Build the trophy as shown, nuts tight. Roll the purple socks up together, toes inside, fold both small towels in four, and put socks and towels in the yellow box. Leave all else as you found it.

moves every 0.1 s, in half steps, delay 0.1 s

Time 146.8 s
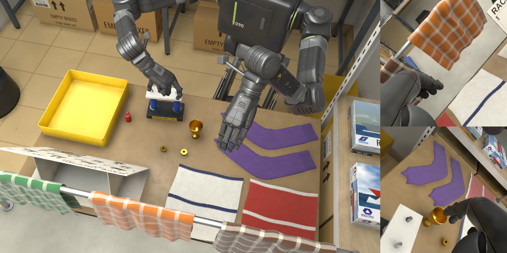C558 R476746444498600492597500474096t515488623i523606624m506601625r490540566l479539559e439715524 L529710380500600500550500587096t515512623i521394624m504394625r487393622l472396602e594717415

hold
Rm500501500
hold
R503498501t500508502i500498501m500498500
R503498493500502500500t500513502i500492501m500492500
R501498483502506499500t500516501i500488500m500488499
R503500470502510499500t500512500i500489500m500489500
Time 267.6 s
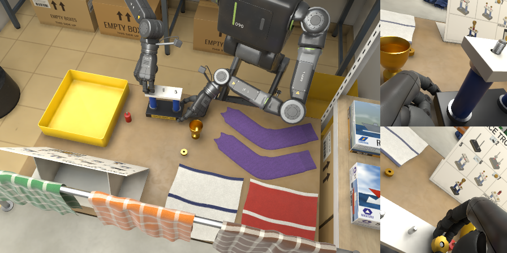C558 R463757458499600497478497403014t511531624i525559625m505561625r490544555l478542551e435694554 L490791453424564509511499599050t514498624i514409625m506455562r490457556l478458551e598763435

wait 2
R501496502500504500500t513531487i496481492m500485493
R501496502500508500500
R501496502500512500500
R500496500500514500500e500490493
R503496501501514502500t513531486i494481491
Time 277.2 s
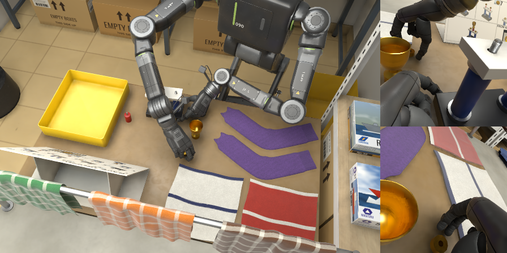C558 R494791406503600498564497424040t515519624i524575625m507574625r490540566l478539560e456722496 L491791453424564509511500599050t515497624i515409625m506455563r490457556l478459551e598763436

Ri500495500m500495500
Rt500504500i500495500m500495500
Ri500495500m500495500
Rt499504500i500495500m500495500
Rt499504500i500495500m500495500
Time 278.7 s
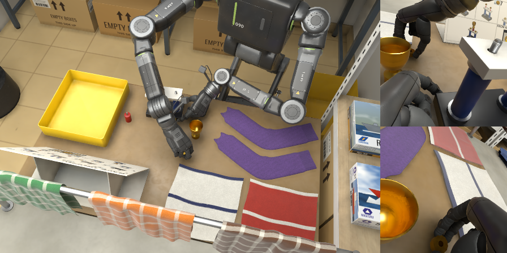C558 R494791406503600498564497424017t515529624i524562625m506562625r490540561l479540556e456722496 L491791453424564509511500599050t515497624i515409625m506455563r490457556l478459551e598763436

R503496501t501516495r500501497l500501498
R503490501i499492497l500501498
R501482502r500501498l500501498
R501470502r499501498l500501498
R501462502e496474500
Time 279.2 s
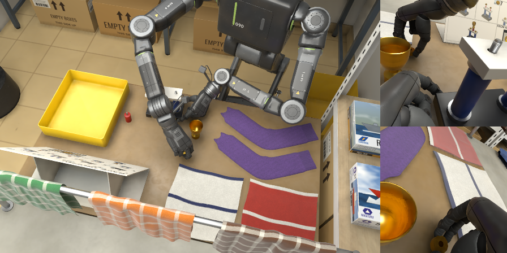C558 R494790406503600498565497424017t515529624i524561625m506562625r490541558l478541553e455721496 L491791453424564509511500599050t515497624i515409625m506455563r490457556l478459551e598763436

R501452502
R501444502r500502499
R503434501
R501428502
R502424503500498500500e492458507
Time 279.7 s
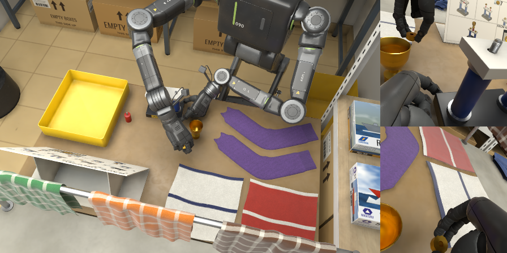C558 R494778406503600498564497424017t515529624i524561625m506562625r490543556l478542551e454714497 L491791453424564509511500599050t515497624i515409625m506455563r490457556l478459551e598763436

R501428509501494502500e494460506
R498434520501490502500e490468511
R496442528500484500500e487476517
R494450541500478500500e482486525
R493456551500472500500e480492528
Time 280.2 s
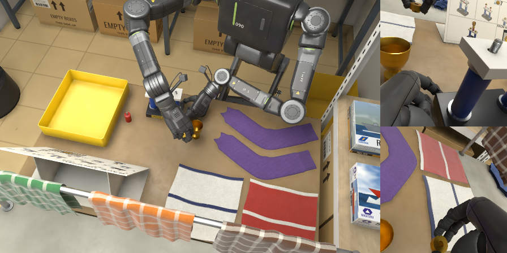C558 R493762409502600498569497428017t515529624i524561625m506562625r490543556l478542551e451705499 L491791453424564509511500599050t515497624i515409625m506455563r490457556l478459551e598763436

R491464559500468500500e477498532
R490466562502464499500t501518494i498491497m500491496e478498534
R491466563502464499500t501520494i498490497m500490496
R491468563502464499500
R492472565502464499500
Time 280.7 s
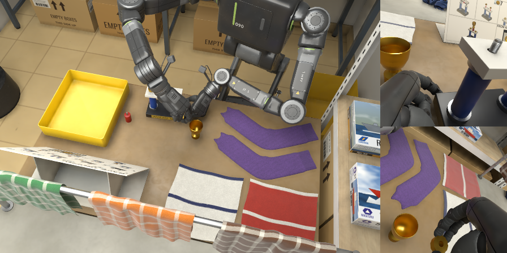C558 R491753423503600498586497449017t515530624i524561625m506562625r490543556l478542551e446704507 L491791453424564509511500599050t515497624i515409625m506455563r490457556l478459551e598764435

R491480566502464499500
R490488569500466500500
R489496572500466500500e485502533
R489500572502466499500e486500532
R492502568502468499500
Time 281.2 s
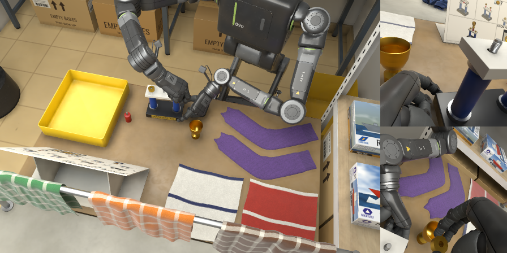C558 R488749440503600499597497477017t514530624i524561625m507562625r490543556l478542551e441705516 L491791453424564509511500599050t515497624i515409625m506455563r490457556l478459551e598763435

R493504558503472501500 Lt504465496
R494504548501478502500
R496510533500486500500t503520493
R498514520500492500500
R502514508
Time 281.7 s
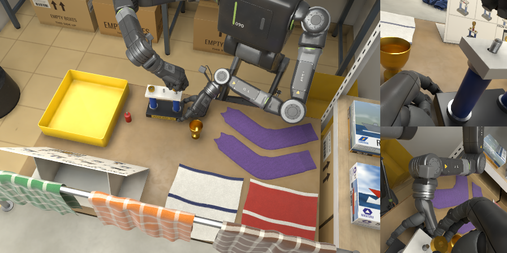C558 R486750453503600500600497499017t514530624i524561625m507562625r490543556l478542551e438706523 L491791453424564509511500599050t515497625i515409625m506455563r490457556l478459551e598763436

R502510503
R503504501
hold
R503498501
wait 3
R503500501
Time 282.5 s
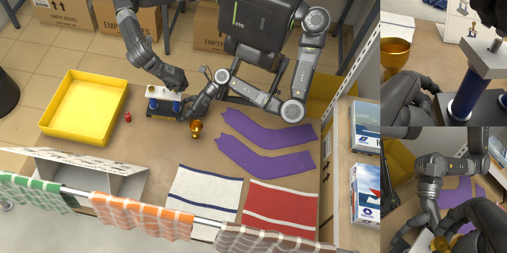C558 R486753454503600500600497500017t515530624i524561625m507562625r490543556l478542551e438707524 L491791453424564509511500599050t515497625i515409625m506455563r490457556l478459551e598763436

R503502501
R503504501
R501504502
R501504502
R501502502
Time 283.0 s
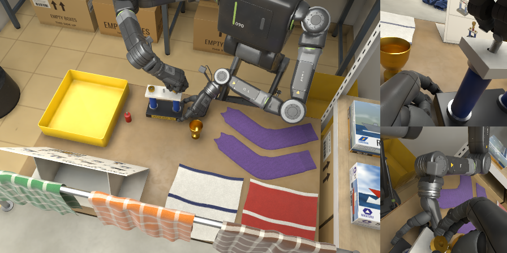C558 R486754454503600500600497500017t515530624i524561625m507562625r490543556l478542551e438708523 L491791453424564509511500599050t515497625i515409625m506455563r490457556l478459551e598763436

R503502501
R503504501
R503504501
R503506501
R503508501
hold
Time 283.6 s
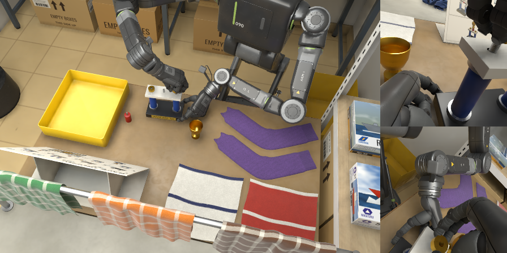C558 R486755454503600500600497500017t515530624i524561625m507562625r490543556l478542551e438708523 L491791453424564508511500599050t515497625i515409625m506455563r490457556l478459551e598763436

hold
hold
R501504502
R501502502
R503500501
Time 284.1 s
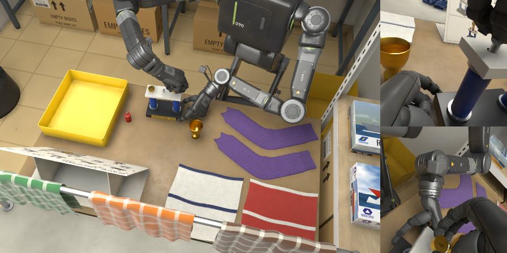C558 R486755454503600500600497500017t515530624i524561625m507562625r490543556l478542551e438708523 L491791453424564508511500599050t515497625i515409625m506455563r490457556l478459551e598763436

R503498501
hold
R503498501
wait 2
R503500501
hold
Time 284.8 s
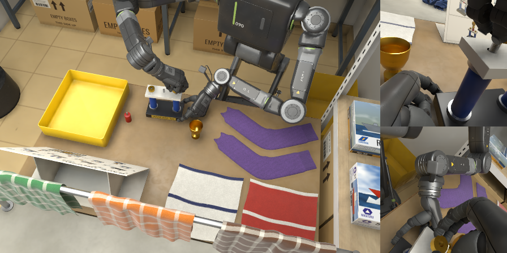C558 R486755454503600500600497500017t515530624i524561625m507562625r490543556l478542551e438708523 L491791453424564509511500599050t515497625i515409625m506455563r490457556l478459551e598763436

R503502501
Rt503520494i498489496
hold
hold
R503500501
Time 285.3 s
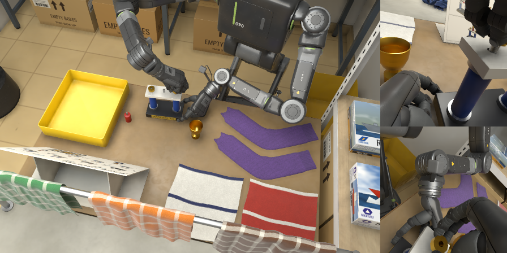C558 R486755454503600500600497500017t515530624i524561625m507562625r490543556l478542551e438708523 L491791453424564509511500599050t515497625i515409625m506455563r490457556l478459551e598763436

hold
R501502502
R501502502
hold
R501500502
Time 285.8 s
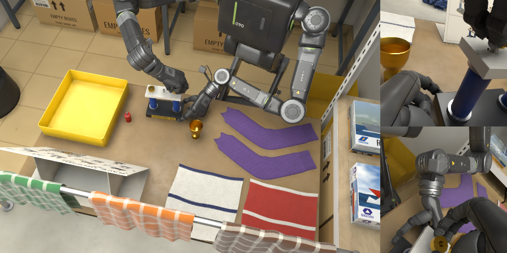C558 R486756454503600500600497500017t515530624i524561625m507562625r490543556l478542551e438709523 L491791453424564509511500599050t515497625i515409625m506455563r490457556l478459551e598763436

hold
hold
R501498502500508500500
R501498502500516500500
R501498502500526500500e492492526
R501498502500534500500
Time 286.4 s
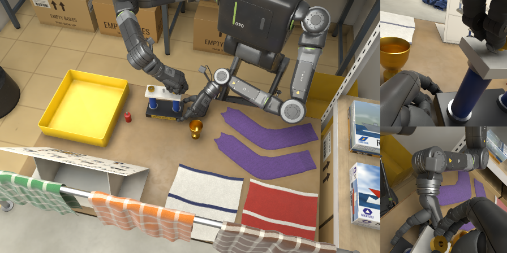C558 R486756454503600500600497493017t515530624i524561625m507562625r490543556l478542551e438709525 L491791453424564508511500599050t515497625i515409625m506455563r490457556l478459551e598763436

R501498502500538500500
R501496502498540501500
R503496501498540501500
R503496501500540500500
R503496501500540500500e493488532
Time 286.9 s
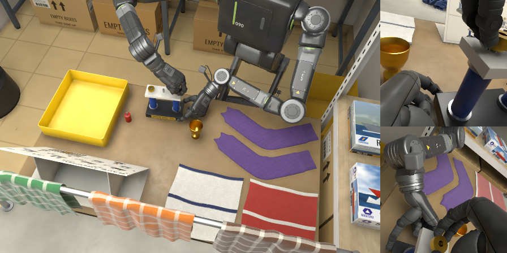C558 R486757454503600499592497462017t515530624i524561625m507562625r490543556l478542551e436707533 L491791453424564508511500599050t515497625i515409625m506455563r490457556l478459551e598763436

R503496501500540500500 Lt502465496
R503496501498540501500
R503496501498540501500
R504496502500540500500
R504496502500540500500
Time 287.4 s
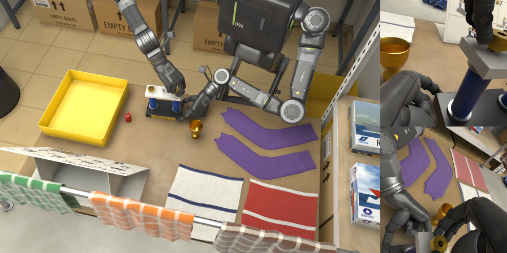C558 R486756454502600498574497433017t515530624i524561625m507562625r490543556l478542551e435705540 L491791453424564508511500599050t515497625i515409625m506455563r490457556l478459551e598763435

R503498501500540500500e498484520
R503498501500538500500
R503498501500538500500
R503498501501540502500
R504498502501540502500
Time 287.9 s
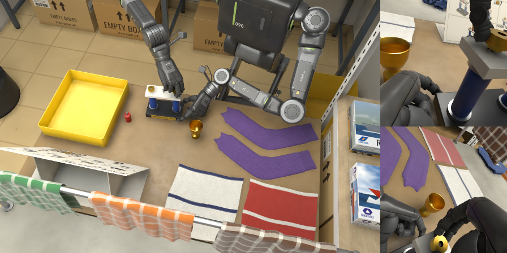C558 R486757454502600497547497412017t515530624i524561625m507562625r490543556l478542551e434702544 L491791453424564508511500599050t515497625i515409625m506455563r490457556l478459551e598763436

R504498502500540500500
R504498502500540500500
R503498501500540500500
R503498501500540500500
R504498502500540500500e503490482
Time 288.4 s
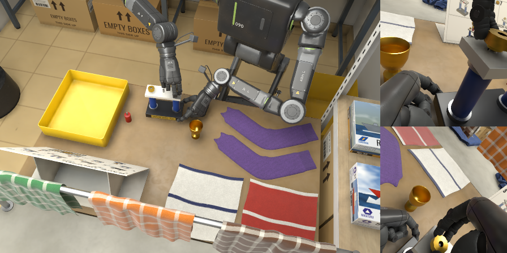C558 R486757454501600497515497401017t515530624i524561625m507562625r490543556l478542551e435702543 L491791453424564508511500599050t515497625i515409625m506455563r490457556l478459551e598763436

R503498501501540502500
R504498500501538502500
R504498500500540500500
R503496501500540500500
R503498501500540500500
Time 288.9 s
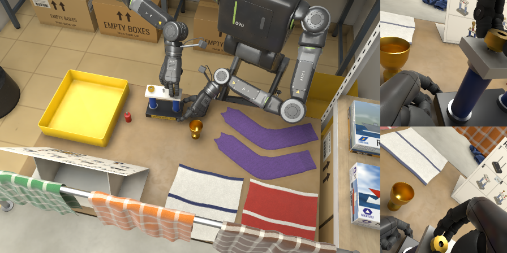C558 R486757454499600497481497402017t515530624i524561625m507562625r490543556l478542551e435701537 L491791453424564508511500599050t515497625i515409625m506455563r490457556l478459551e598763436

R504498500498538501500
R504498500498540501500
R504498500501540502500
R504498500501540502500e512488453
R504498500500538500500
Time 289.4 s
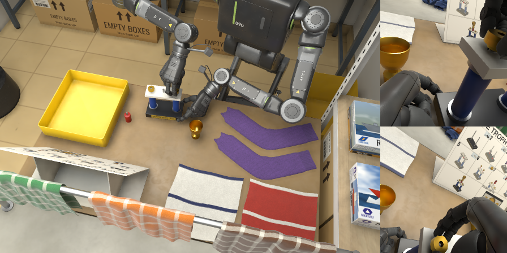C558 R486757454498600497449496414017t514530624i524561625m507562625r490543556l478542551e437701527 L491791453424564508511500599050t515497625i515409625m506455563r490457556l478459551e598763436

R504498500500538500500
R504498500502540499500
R504498500501540502500
R504498500501538502500
R504498500500538500500e519496461
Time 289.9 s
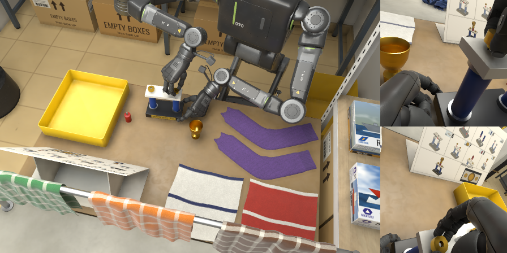C558 R486757454497600498423496436017t514530624i524561625m507562625r490543556l478542551e441700516 L491791453424564508511500599050t515497625i515409625m506455563r490457556l478459551e598763436

R504498500500540500500e522486459
R504498500500540500500t505520494i497489496e526474461 Le500500500
R504498500502540499500e527470463
R504498500502540499500e528466465
R504498500501540502500e527468467
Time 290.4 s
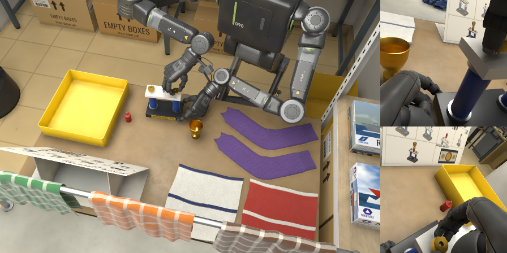C558 R486757454497600499406496465017t514530624i523561625m507562625r490543556l478542551e447696507 L490791453424564508511500599050t515498624i515409625m506455563r490457556l478459551e598763436

R504498500500538500500e529466471
R504498500500538500500e525466476
R504498500502532499500e521474480
R504498500502524499500
hold
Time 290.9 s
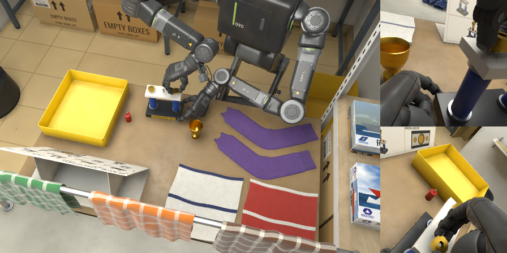C558 R486757454496600500400496495017t515530624i523561625m507562626r490543556l478542551e453689500 L491791453424564508511500599050t515498624i515409625m506455563r490457556l478459551e598764435

R504498500500506500500
Re503492498
hold
hold
hold
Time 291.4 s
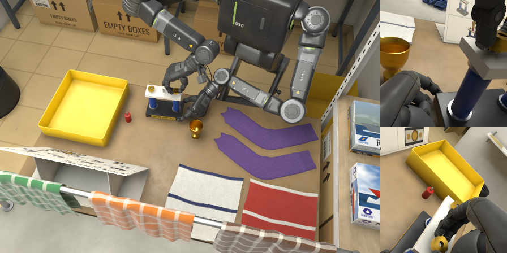C558 R486757454496600500400496500018t514529624i523562625m507563626r490543556l478542551e454688499 L491791453424564508511500599050t515498625i515409625m506455563r490457556l478459551e598763436

Rt502510497i499494498m500494498
Rt500499500i500499500m500499500
Ri500501500m500501500
Rt500499500i500502500m500502500
Rt500498500i500502500
Rt500497500i500502500m500502500
Rt501496500i500505500m500505499r500498503l500499501
Rm500505499r500499503l501498505
Rm500503499r500498506l500499504
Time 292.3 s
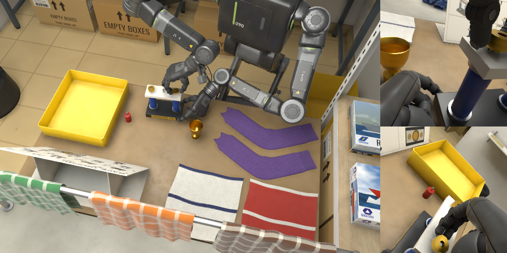C558 R486757454496600500400496500028t515525624i523567625m507569626r490542557l478541552e454687499 L491791453424564508511500599050t515498624i515409625m506455563r490457556l478459551e598763436

Rr500500504l500499503
R501498502500492500500m500499500r500499503l500500502e499492505
R501496502500478500500r500500502e497476514
R501496502500458500500r500500502l501500502e490468527
R501494502500440500500r500500502
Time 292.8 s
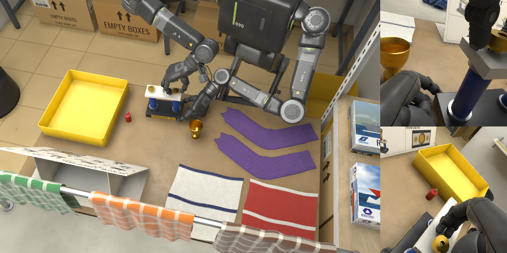C558 R486757454496600500401496490030t515524624i523569626m507570625r490541563l478540557e454686500 L491791453424564509511500599050t515498624i515409625m506455563r490457556l478459551e598763436

R500498504500428500500r500500502l500500502
R500496504499426498500
R502498503499424498500r500499501l500500501
R501498502500424500500r500499501
R501498502500424500500
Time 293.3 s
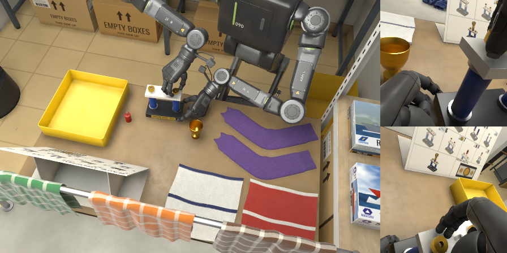C558 R486756454498600498425497434030t515524624i523569626m507569625r490541565l478539559e446684513 L491791453424564508511500599050t515498625i515409625m506455563r490457556l478459551e598763436

R501498502500426500500
R501498502499424498500e470514586
R501498502499424498500
R501496502500424500500
R501498502500424500500
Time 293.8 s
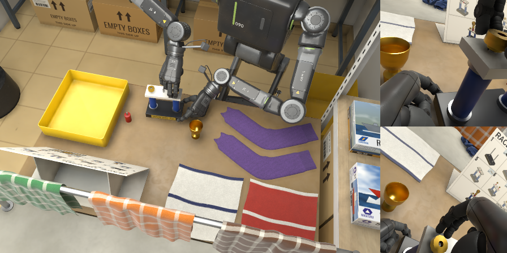C558 R486757454499600497480497402030t515524624i523569626m507569625r490540566l478539559e438687533 L491791453424564508511500599050t515498625i515409625m506455563r490457556l478459551e598763436

R500498500499426498500e497496541
R501498497499430498500
R501496497500434500500
R502498499500434500500e492524507
R500498500500434500500e488550500
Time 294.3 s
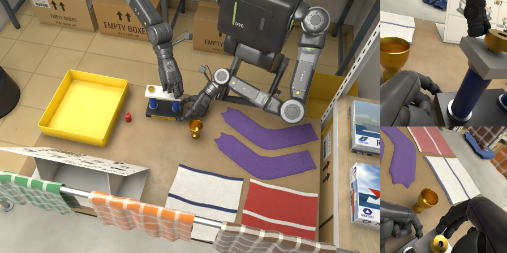C558 R486756454501600498540498408030t515524624i523569626m507569625r490540566l478539559e437687542 L491791453424564509511500599050t515498625i515409625m506455563r490457556l478459551e598763436

R501500502500430500500
R502498499499426498500
R504498500499424498500
R504496500499424498500
R503496501500424500500
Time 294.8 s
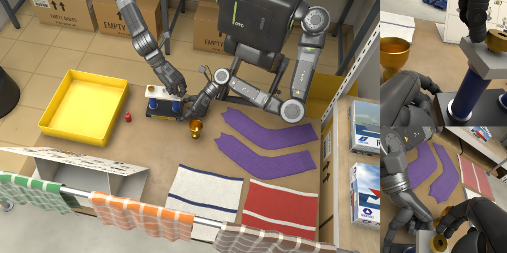C558 R486757454503600498585497448030t515524624i523569626m507569625r490540566l478539559e436698537 L491791453424564509511500599050t515498625i515409625m506455563r490457556l478459551e598763436

R503498501500424500500e513514436
R504498500500436500500
R503498498500452500500
R503496501500474500500
hold
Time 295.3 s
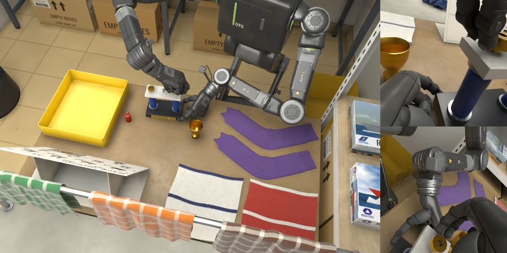C558 R486756454504600500600496499030t515524624i523569626m507569625r490540566l478539559e438701524 L491791453424564508511500599050t515498624i515409625m506455563r490457556l478459551e598764435

hold
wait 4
R503500501
hold
hold
hold
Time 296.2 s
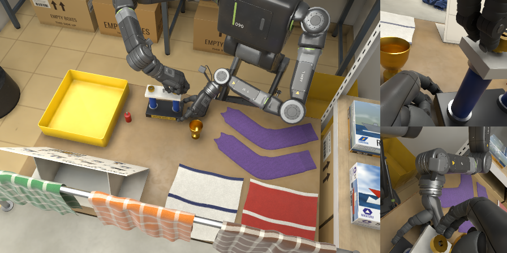C558 R486757454504600500600496500030t515524624i523569626m507569625r490540566l478539559e439702523 L491791453424564508511500599050t515498625i515409625m506455563r490457556l478459551e598764435

Rt500502500i500497500m500498500
Rt500505500i500495500m500495500
Ri500495500
Rt500504500i500494500m500495500
Rt500504500i500494500m500495500
Rt499500500i500498500m499500500
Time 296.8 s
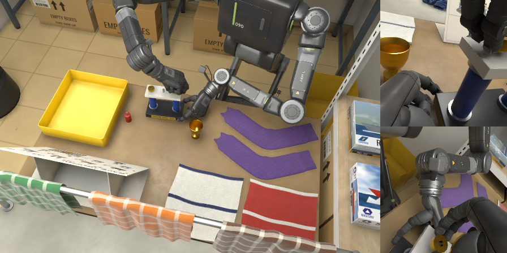C558 R486757454504600500600496500021t515528624i524564626m507564625r490540566l478539559e439702523 L491791453424564508511500599050t515498625i515409625m506455563r490457556l478459551e598764435

R502498499t500509498i499495498m499497498r500500499
R502498499t502518494i498491496m499492496r500500497l501500498
Rt503525491i498487495m500489495
Rr500500497l501501497
Rt502523491i498486495m500489496r500500497
Rt501517495i498489497m500492498r500500497l500500498
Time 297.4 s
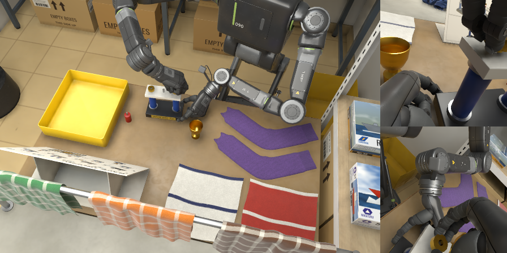C558 R486757454504600500600496500016t516531624i524563625m506562624r490540562l479540556e439702523 L491791453424564509511500599050t515498625i515409625m506455563r490457556l478459551e598764435

Rt500516495m500493498r500500497l500500498
Rr500500497l500500498
Rl500501498
Rr500501498l500501498
R504498500501506502500
R504498500501514502500
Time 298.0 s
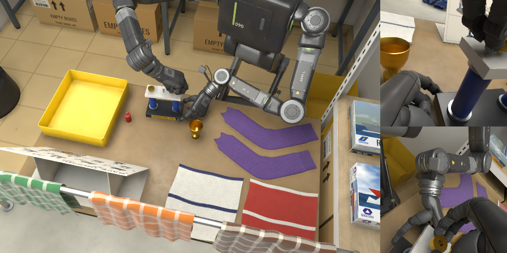C558 R486757454504600500600496500017t516530624i524562626m506562625r490540558l478541553e439702523 L491791453424564508511500599050t515498625i515409625m506455563r490457556l478459551e598764435

R504496500500526500500t501518494r499501499l500501498e494488522
R503496501498534501500t501521493i497488496m500492497
R503498501498538501500t502523491i497487495m500491496r500501499
R503498501500540500500t502517494i498490496m500494497r500501499
R504496500500540500500t502517495
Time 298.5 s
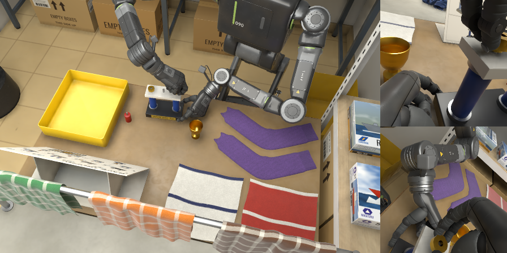C558 R486757454503600500598497478016t514530624i524562626m506562625r490542557l478542551e437700529 L491791453424564508511500599050t515498625i515409625m506455563r490457556l478459551e598763436

R503496501500540500500i498491497r500501499
R503496501498540501500t503519494i497490497
R503496501498540501500t503518494i498491497
R504496500500540500500e497484525
R504498500500540500500i498490497
